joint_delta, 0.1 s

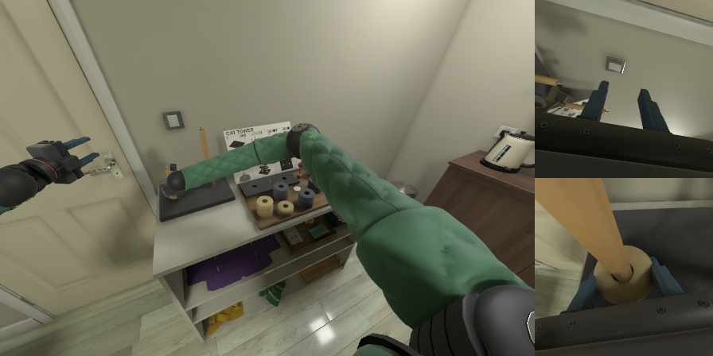R joints 91 16 -111 86 -139 46 79, 951 129 911, 69 26 -67, 35 -94 0, 66. L joints 61 67 -57 120 16 -25 -25, 839 296 1218, 90 -43 0, 0 0 100, 44. Torso joints 686. Base. Head -22 34. Camera 147 -29 1463, 76 -31 -57, -38 -93 1

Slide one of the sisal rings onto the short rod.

R494499500497493499502490 L499500501500499501501500 T502 B500500500 E501500
